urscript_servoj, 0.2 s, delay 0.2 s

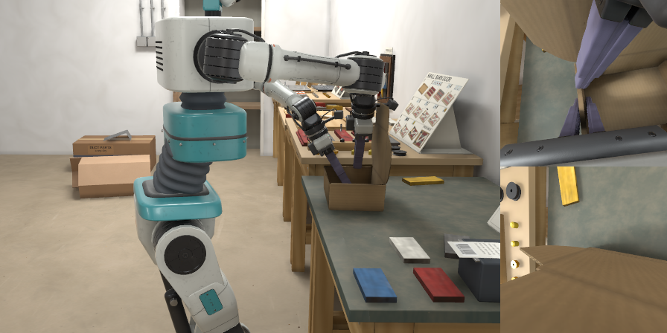R joints 83 6 -96 70 -92 63 -96, 527 82 865, 11 30 -95, -32 -89 -32, 0. L joints 73 39 -102 111 -141 59 -111, 498 98 807, 49 -18 -85, -34 -94 1, 14. Torso joints 368. Base. Camera -199 -1328 1225, 26 94 -23, 96 -26 0
servoj([1.4481, 0.1083, -1.6689, 1.2267, -1.6105, 1.1042, -1.6756]) # right
rq_move(255) # right
servoj([1.2693, 0.6794, -1.7774, 1.9423, -2.4696, 1.0372, -1.9346]) # left
rq_move(226) # left
set_torso([0.368])
set_base([0.000, 0.000, 0.0000])

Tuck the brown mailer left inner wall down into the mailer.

servoj([1.4209, 0.0844, -1.6923, 1.1878, -1.6244, 1.0944, -1.6842]) # right
servoj([1.2798, 0.6635, -1.7774, 1.9268, -2.4330, 1.0520, -1.9515]) # left
rq_move(216) # left
set_torso([0.367])
